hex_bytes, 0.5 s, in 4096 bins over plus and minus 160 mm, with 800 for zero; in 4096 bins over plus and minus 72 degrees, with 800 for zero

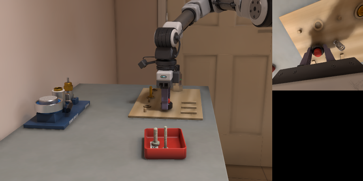R 95 332 1054, 0 100 0, 22 0 97, 39. Base. Camera 360, 0 26 97, 100 2 0

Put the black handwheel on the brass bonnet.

B7F7FB5D2800800800BD3800800800
